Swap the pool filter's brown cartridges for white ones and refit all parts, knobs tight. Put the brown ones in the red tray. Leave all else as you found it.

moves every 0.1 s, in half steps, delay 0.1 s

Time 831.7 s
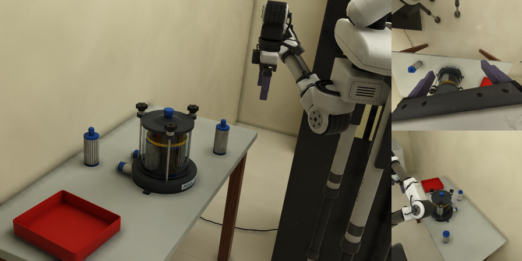C525 R561609568501600499492499400110e583583648

hold
R500494500
R500480500e500482500
R500464500e500464500
R500452500e500454500
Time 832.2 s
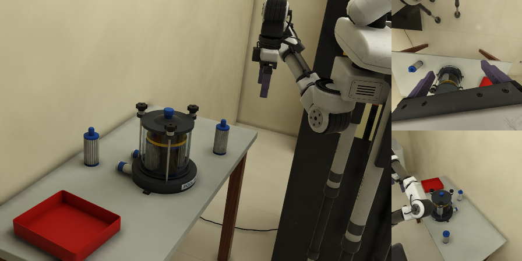C525 R561604568501600499492499400110e583579648

R500452500e499454498
R500458500e500456500
R500472500e501464502
hold
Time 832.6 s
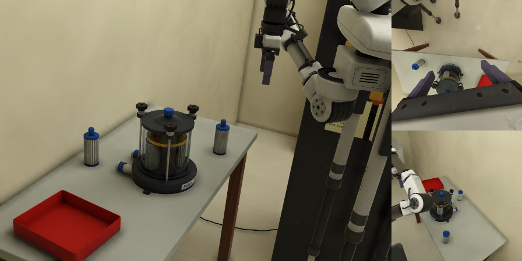C525 R561596568501600499492499400110e583570648

hold
hold
hold
hold
B501501499
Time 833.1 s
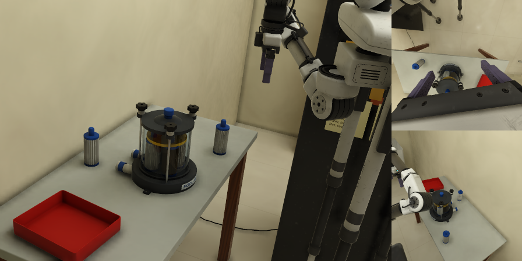C525 R561596568501600499492499400110e583570648

B504505496
B509511491
B515517485
B520523480
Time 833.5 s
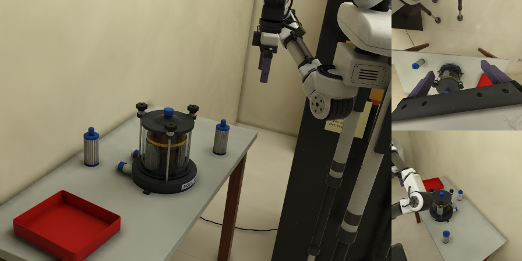C525 R557596567501600499490499401110e581570647

B524528476
B528533472
B532536468
B535539466
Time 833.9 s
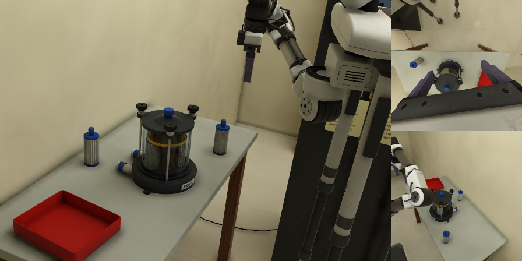C525 R544596565501600499482499402110e575570643

B537541464
B537542464
B536541464
B535539465
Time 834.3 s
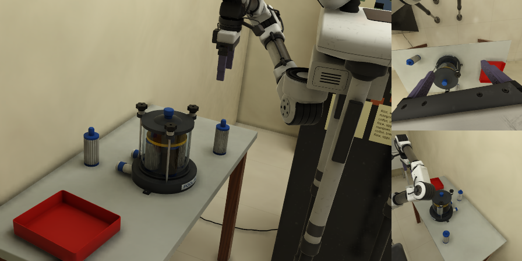C525 R527596564501600499472500404110e565570638

B533537467
B530534470
B526530474
B522525478
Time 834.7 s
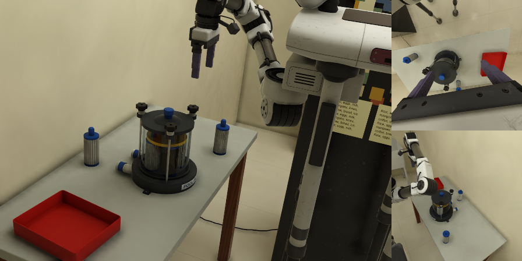C525 R512596564501600499463500407110e557570635

B517520483
B512514488
B507508493
hold
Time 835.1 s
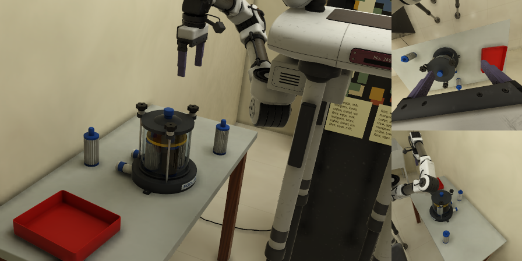C525 R505596565501600499460500408110e553570633

hold
hold
hold
hold
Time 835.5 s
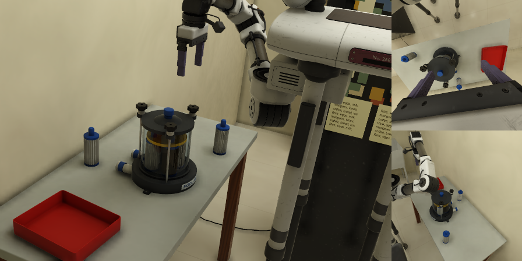C525 R505596565500600499460500408110e553570633

hold
hold
R498494501500512500460
R497490502500528500460
R495492506500554500460e531474488
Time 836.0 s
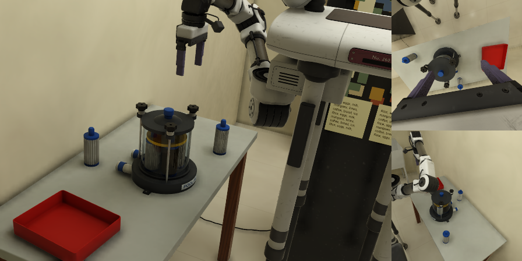C525 R505595565501600499451500413110e555568633

R493496510500578500500e524484493
R490498514500596500500e510496497
R488500514500606500460e503502500
R488500514500610500500e503500500
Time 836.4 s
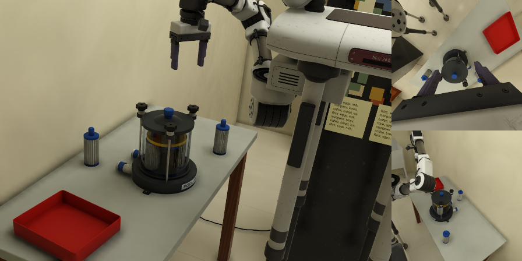C525 R503594568501600499408500460070e558566632

R490500514501610502500e502502503
R490500514501610502500e502502503
R488500514500612500500e501502502
R488500514500612500500e500502500
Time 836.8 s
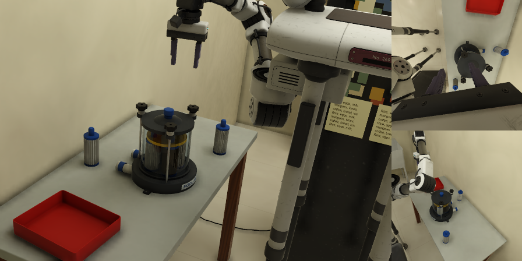C525 R501594571500600499408501538056e559566632

R489500513500610500500e500504503
R490500514501610502500e500504503
R489500515501612502500e500504503
R488506514500612500500e506500501
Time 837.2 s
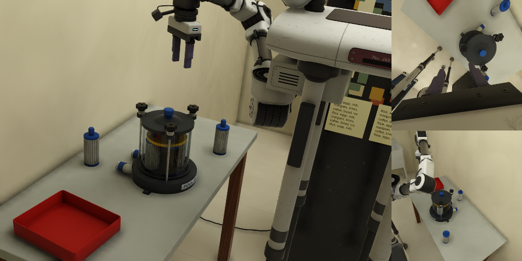C525 R499594574500600500463500593056e559567632

R488518514500610500500e508500501
R490542514501610502500e505516511
R490568514501610502500e501532522
R489588515498612501500e499542526
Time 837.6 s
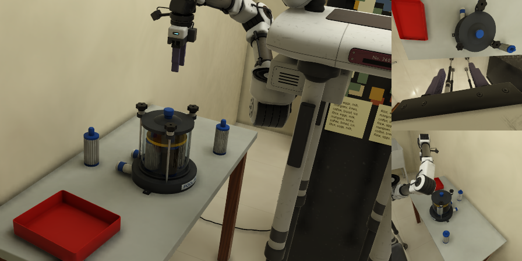C525 R496602576500600500541500591056e559570634

R489596515498612501500e502540523
R489600515501612502500e499544523
R490598514501610502500e500540520
R490596514500602500500e497542520
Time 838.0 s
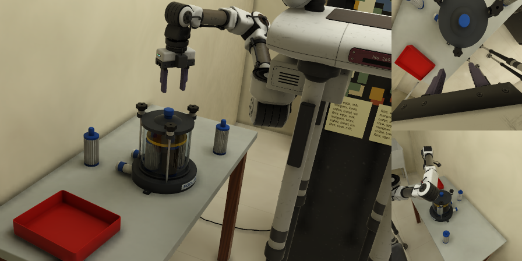C525 R494623579500600500594500533056e559579639

R492590513498590501500e504524509
R493568507500566503500e507508503
R496544505501542502500
R500520503500520500500
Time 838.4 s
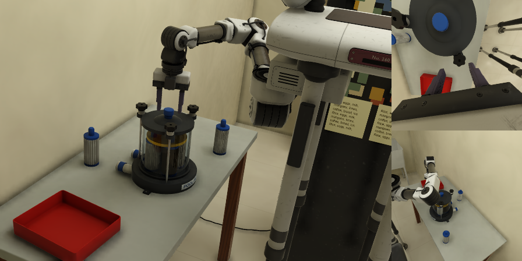C525 R493638581500600500599500484056e560582640

hold
hold
R500500500500500500500
R500498500
R506494498
